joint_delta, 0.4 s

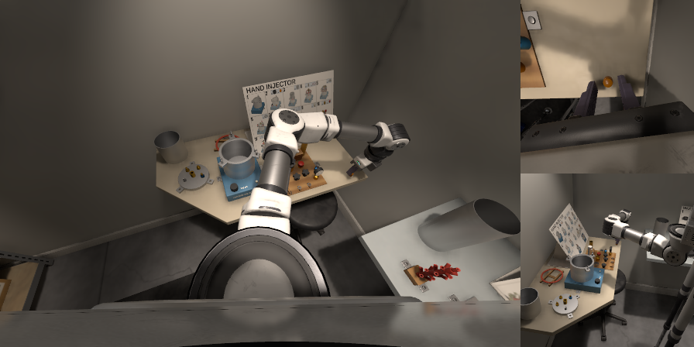R joints 6 90 101 84 98 84 61, 670 -405 30, 15 8 -99, 47 -88 0, 35. Torso joints 649. Base. Head -1 55. Camera 242 -1 626, 57 -1 -82, -2 -100 0

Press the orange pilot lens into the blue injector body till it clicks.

R503489510496509488497497 B500500500 E500500
